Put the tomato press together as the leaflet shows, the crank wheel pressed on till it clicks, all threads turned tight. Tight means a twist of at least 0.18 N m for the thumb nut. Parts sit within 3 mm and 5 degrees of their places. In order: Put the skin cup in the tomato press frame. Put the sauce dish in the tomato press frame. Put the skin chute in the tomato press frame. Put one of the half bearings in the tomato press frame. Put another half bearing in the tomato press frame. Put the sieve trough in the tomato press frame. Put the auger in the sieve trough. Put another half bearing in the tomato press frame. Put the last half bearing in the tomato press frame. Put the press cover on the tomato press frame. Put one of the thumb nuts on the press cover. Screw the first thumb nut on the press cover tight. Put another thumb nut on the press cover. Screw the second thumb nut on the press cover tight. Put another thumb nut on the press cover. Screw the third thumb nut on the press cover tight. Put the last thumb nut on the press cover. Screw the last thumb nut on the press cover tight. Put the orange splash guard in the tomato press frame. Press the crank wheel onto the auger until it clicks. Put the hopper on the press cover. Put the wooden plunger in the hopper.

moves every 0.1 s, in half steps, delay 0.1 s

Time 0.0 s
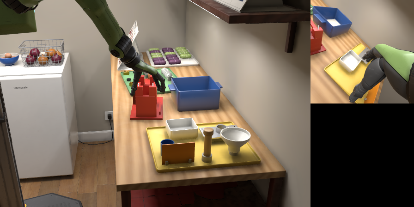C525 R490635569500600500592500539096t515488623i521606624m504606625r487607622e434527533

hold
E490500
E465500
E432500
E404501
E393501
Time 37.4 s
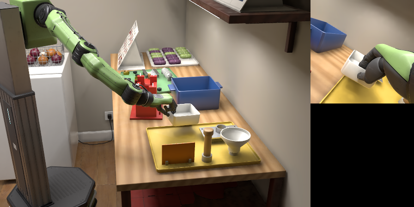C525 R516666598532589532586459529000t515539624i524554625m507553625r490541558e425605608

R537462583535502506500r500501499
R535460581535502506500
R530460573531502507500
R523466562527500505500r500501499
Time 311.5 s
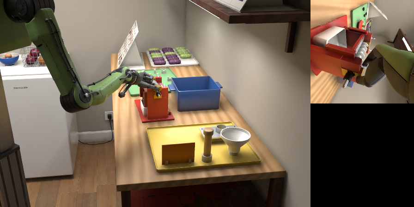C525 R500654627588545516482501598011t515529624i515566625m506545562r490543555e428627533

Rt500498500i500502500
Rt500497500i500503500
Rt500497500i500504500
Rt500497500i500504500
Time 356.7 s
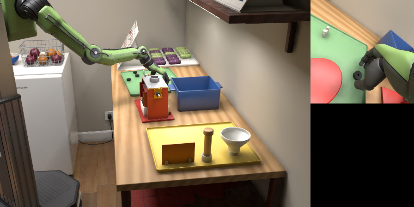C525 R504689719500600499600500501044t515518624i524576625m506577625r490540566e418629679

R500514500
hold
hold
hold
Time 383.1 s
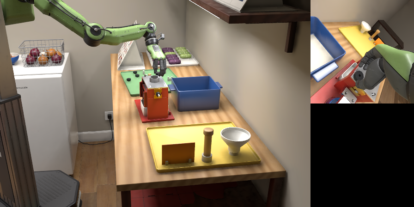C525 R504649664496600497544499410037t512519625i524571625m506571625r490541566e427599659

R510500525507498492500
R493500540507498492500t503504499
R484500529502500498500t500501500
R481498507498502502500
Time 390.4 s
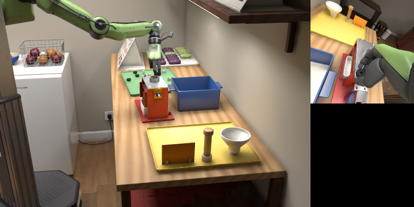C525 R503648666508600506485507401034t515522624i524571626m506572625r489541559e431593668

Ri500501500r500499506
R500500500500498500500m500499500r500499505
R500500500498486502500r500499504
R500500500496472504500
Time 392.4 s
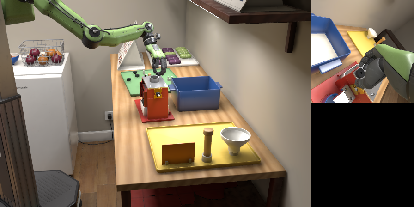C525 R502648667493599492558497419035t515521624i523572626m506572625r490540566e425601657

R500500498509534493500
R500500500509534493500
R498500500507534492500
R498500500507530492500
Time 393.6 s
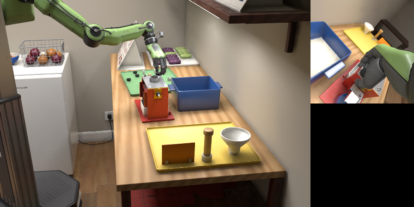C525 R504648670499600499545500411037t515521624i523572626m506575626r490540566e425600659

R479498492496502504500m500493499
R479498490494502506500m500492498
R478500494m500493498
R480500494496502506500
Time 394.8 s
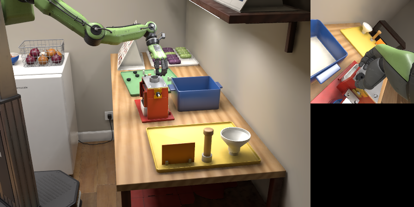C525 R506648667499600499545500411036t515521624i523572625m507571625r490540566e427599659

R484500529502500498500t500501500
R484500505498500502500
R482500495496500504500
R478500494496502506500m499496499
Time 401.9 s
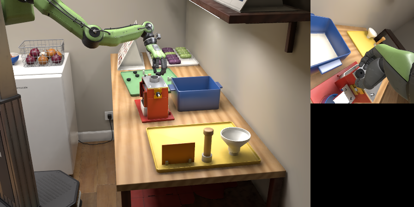C525 R503648667493599492558497419035t515521624i524572625m506572626r490540566e425601656

hold
hold
R498500500
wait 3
Rt500505500i500496500m500494499
hold
Rm500495500
Rt500504500i500496500m500496500
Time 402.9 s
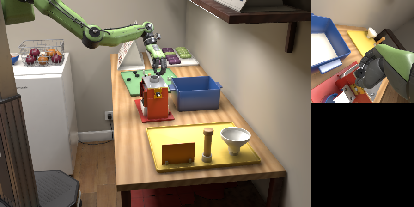C525 R502648667493599492558497419027t515525624i524568625m506567625r490540566e425601656

Rt500504500m500496500
Ri500496500m500501500
Rt500504500i500496500m500501500
Rt500499500i500496500
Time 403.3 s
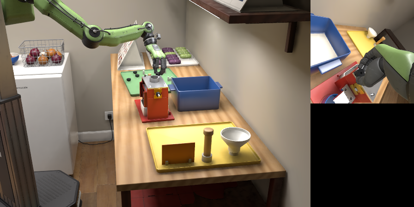C525 R503648667493599492558497419022t515529624i524565625m507567625r490540566e425601656

Rt501505499i500499500m500496499
Rt501513496i499495498m499492497r500500497
Rt502521493i498491497m499489496
Rt502519494r500500497
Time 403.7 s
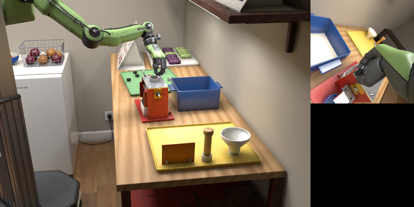C525 R503649667493599492558497419019t515531624i524563625m506565625r490540564e425601656

R498500500502508498500t502517495r500500497
R498500498504520494500
R498500498507530492500r500500497
R498500498509534493500t503520493i499491497m500490496r500501497
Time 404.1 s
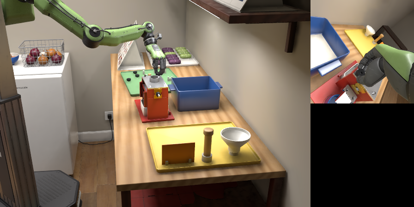C525 R503649667496600496548498412018t514531624i524563625m506565625r490540561e425600658

R498498500509536493500t504522492i499490497m500489496
R496498498507536492500t506525491i498489496m500487495r500501497
R496500498507536492500
R496498498507536492500t508524491r500501498
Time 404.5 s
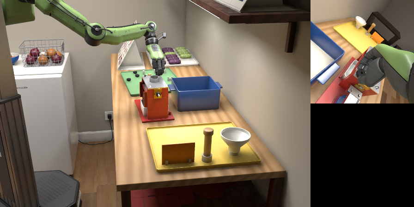C525 R503649667502600502521502402017t510531624i524562625m506565625r490542557e427598661

R496498500506536494500t509525491
R496500500506536494500
R496500500506538494500t511525491r500501499
R496498500504538494500
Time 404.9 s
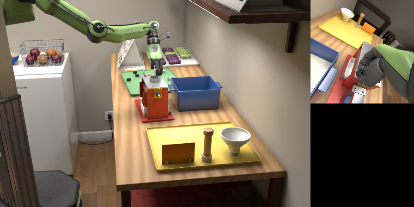C525 R503649666506600505499505400017t509531623i524562625m506565625r490543556e429595665

R496498500504530496500t513525490
hold
Rt514525490
hold
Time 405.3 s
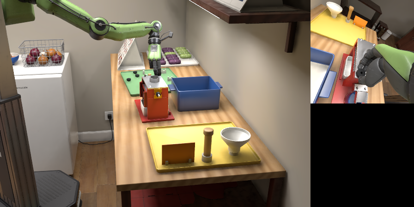C525 R503649666509599505486506401017t509532623i524562625m507564625r490543555e431594667

Rt515525490i497489496
Rt508513497i499494499m499494498
Rt499500500i500499500m500499500
Rt499499500i500501500m500502500
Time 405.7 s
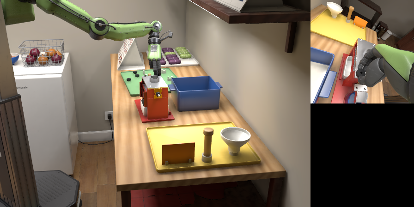C525 R502649666509599505486506401018t509531624i524563625m506564625r490543555e431594667

Rt500498500i500503500m500503500
Rt501497500i500504500m500504500
Rt503492500i500508500m500507500r500499502
Rt504493500i500506500m500504500r500499505
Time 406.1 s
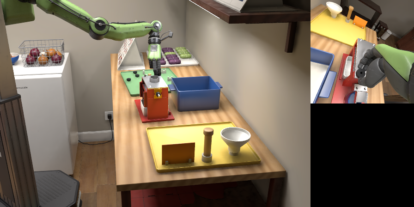C525 R502648666509599505486507401030t510525624i524569625m506570625r490543556e431593668

Rt505495500i499504500r500499506
Rr500499505
Rr500499505
R500500500500492502500m500501500r500499504
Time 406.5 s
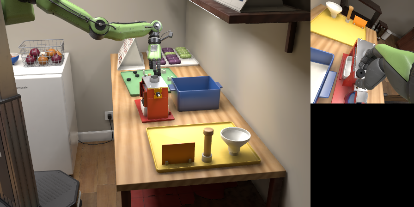C525 R503648666509599505486507401035t514522624i524571625m506571625r490541563e431593668

R500500500498478504500r500499503
R500500500496468504500r500499502
R500500502494466504500t501500500
R500500502494464506500
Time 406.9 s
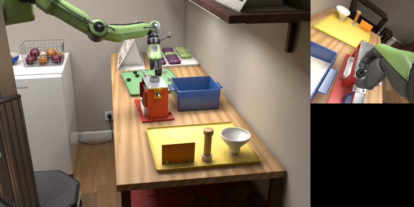C525 R502649666505600504505504400035t514522624i523571625m506572625r490540566e429596664

R500498502494464506500
R502498502494464506500
R502500502493466508500
R500500502493466508500
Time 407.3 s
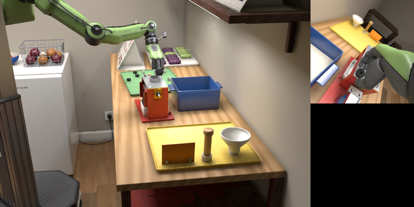C525 R502648666499600500531500405035t515522624i523571625m506572625r490540566e427599660

R500500502493466508500
R502500502491466507500
R502500502491466509500
R500500502493474508500
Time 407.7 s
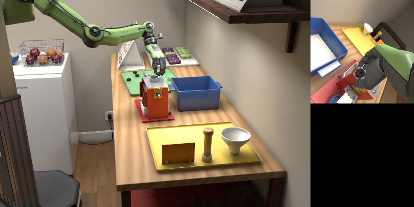C525 R502648667494600494553498416035t515522624i523571625m506572625r490540566e425600657

R500500502496486504500
hold
hold
Rt500503500i500497500m500497500
Ri500496500m500496500
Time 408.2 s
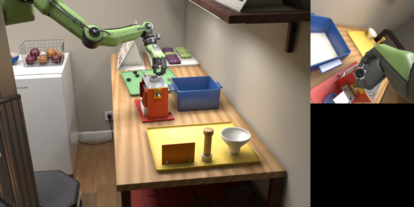C525 R502648667493599491559497419034t515522624i523571625m506572625r490540566e425601656

R500500500t500503500m500496500
Rt500503500i500496500m500496500
Ri500496500m500496500
Rt500503500i500496500m500496500
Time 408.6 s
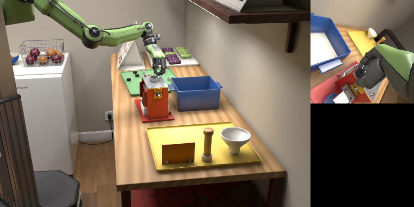C525 R502649667493599491559497419025t515526624i523566625m506566625r490540566e425601656

Ri500496500m500496500
Rt500503500i500501500m500501500
Rt500503501m500501500
Rt500499500i500499500m500499500
Rt501508498i499493499m500494498r500500499
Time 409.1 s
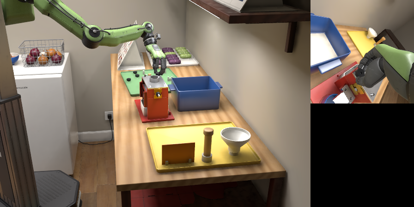C525 R502648667493599491559497419023t515528624i524566625m506566625r490540566e425601656

Rt501513496i499491498m499491497r500500497
R500500500500504498500
R498500500504514496500t501515495i499492497m499492497r500500497
R498498500506526494500t501516495i499492497m500492497r500500497
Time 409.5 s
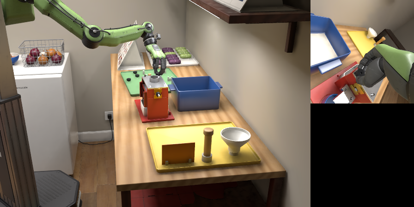C525 R503649666494599492557497418019t515529624i524563625m506564625r490540563e425601657

R498498500509534493500t502517495i499491497m500491497
R498498500509536491500t503519494i498490497m500489496r500500497
R496498500507536490500t505522493i498489497m500487495r500501497
R496498500507534492500t506524491m499486494
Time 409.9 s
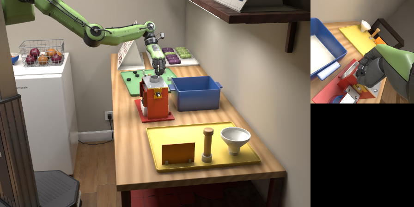C525 R503649666498600499536500407018t512530623i524561625m506564625r490540560e426599660

R496500500506536494500t507524491r500501497
R496500502506536494500t509525491r500501498
R496498500506536494500
R496498500506538494500
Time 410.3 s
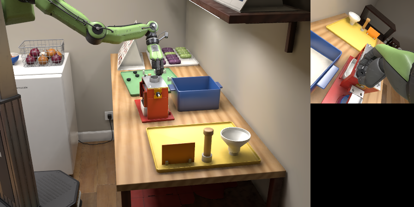C525 R503649666504600504509503400016t509531623i524560625m506564625r490542557e429597664

R496498500504538494500t513524491i497490496r500501499
R494500500504536496500
R496500502504522498500
R496500502502510500500t515524491m500485494
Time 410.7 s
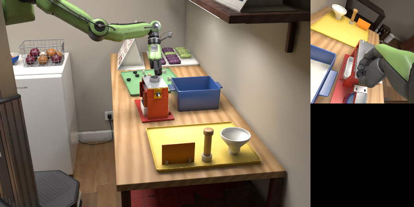C525 R503649666508599505487507401016t508531623i524559625m506565625r490543556e431593667

hold
Rt516524491i497490496
Rt513519494i498492497m499488496
Rt504506499i499497499m500496499
Rt499499500i500501500m500501500
R496500502t499498500i500502500m500502500
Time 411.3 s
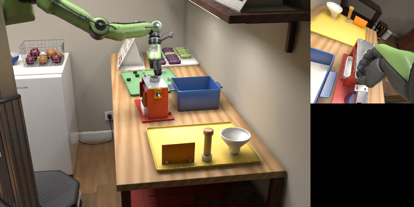C525 R503649666509599506486507401018t509530623i525560625m506565625r490543556e431593668

Rt500497500i500504500m500503500
Rt501496500i499504500m500504500
Rt504493501i499509500m500506500r500498504
Rt505494501i499510500m500504500r500497506
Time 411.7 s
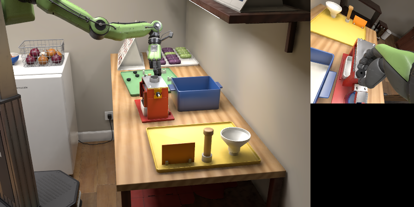C525 R502649666508599505485507401028t509525623i525566625m506570625r490542556e431593668

Ri499507500r500497507
Rt503499500i499502500r500499506
hold
Ri500499500r500501503
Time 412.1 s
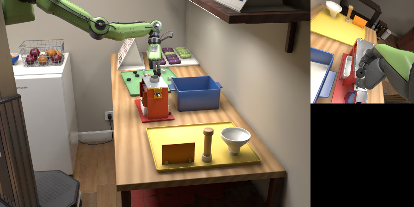C525 R502649666508600506485507401035t514522624i524573625m506572625r490540564e431593668

R500498500t501500500
R500492500
R500484500
R500476500498500500500
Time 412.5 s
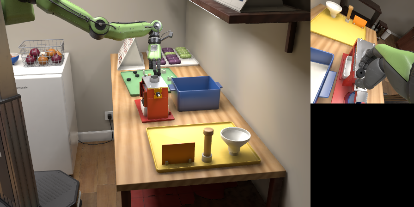C525 R503648666508600505485507401035t515522624i524572625m506572625r490540566e431593668

R500474500
R498482500
hold
hold
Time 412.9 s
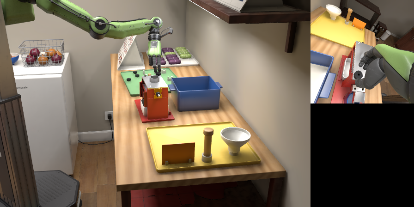C525 R502643666508600505485506401035t515522624i524572625m506572625r490540566e431593667

hold
R502478498502500506500t500495500i500504500m500504500
R504458502505498512500
R505454516509490515500
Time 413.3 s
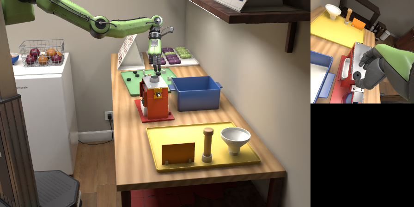C525 R503638667503600507486508401042t515518624i524576625m506575625r490540566e433590667

R503470534509480513500
R502490552509470509500
R501506562508464505500
R499514564508464503500
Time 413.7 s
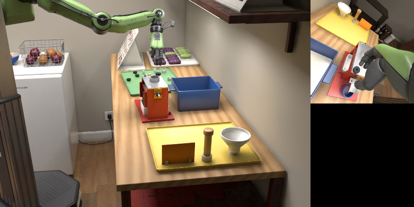C525 R503636676495599513504513401044t515517624i524576625m506576625r490540566e434589671

R497516564508464503500
R497514564508462503500
R495514564508462503500
R493512564506464500500
